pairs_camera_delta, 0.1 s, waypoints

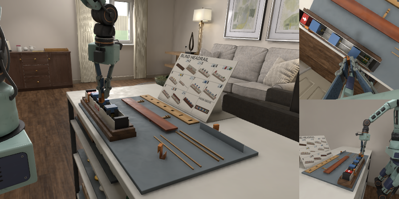R -173 -27 843, -9 91 41, 97 18 -18, 9. Base. Camera 371, 2 -96 -28

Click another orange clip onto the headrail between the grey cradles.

position x=-34 y=-17 z=+52 rotation rx=+3.6 ry=-14.8 rz=-5.8 grip=-9 | base forward=+0 left=+0 turn_left=+0.0
